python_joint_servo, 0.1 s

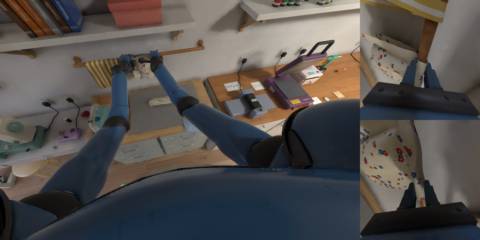R joints -18 53 43 -36 -29 129, 895 -24 1203, 95 0 -31, 31 0 95, 24. L joints -3 47 54 22 -30 -109, 895 126 1203, 92 -25 -30, 31 0 95, 24. Torso joints 807. Base. Camera 97 -15 1715, 46 -11 -88, -23 -97 0
right.servo_j([-0.309, 0.921, 0.745, -0.637, -0.510, 2.245])
right.gripper.move(0.024)
left.servo_j([-0.058, 0.815, 0.942, 0.392, -0.528, -1.896])
left.gripper.move(0.024)
torso.move(0.807)
base.move(0.000, 0.000, 0.000)

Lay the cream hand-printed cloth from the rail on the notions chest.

right.servo_j([-0.312, 0.899, 0.790, -0.612, -0.534, 2.220])
right.gripper.move(0.022)
left.servo_j([-0.059, 0.803, 0.973, 0.371, -0.553, -1.873])
left.gripper.move(0.022)
